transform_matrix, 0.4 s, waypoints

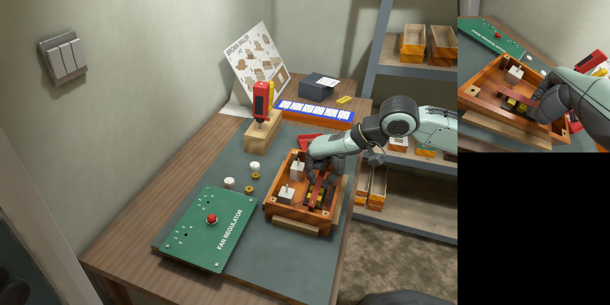R 261 373 72, 3 6 -100, 59 80 6, 1, tips 20 41 147, 22 69 149, 8 54 76, -14 52 67. Base. Camera -342 648 649, 80 -5 -60, -10 -99 -6
matrix: -0.804 0.594 0.027 0.261 0.594 0.802 0.055 0.373 0.011 0.060 -0.998 0.072; gripper: 0.001; thumb: 0.020 0.041 0.147; index: 0.022 0.069 0.149; middle: 0.008 0.054 0.076; ring: -0.014 0.052 0.067
base: 0.000 0.000 0.000

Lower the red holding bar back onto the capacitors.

matrix: -0.804 0.594 0.027 0.261 0.595 0.802 0.056 0.374 0.012 0.061 -0.998 0.071; gripper: 0.003; thumb: 0.020 0.040 0.147; index: 0.022 0.069 0.148
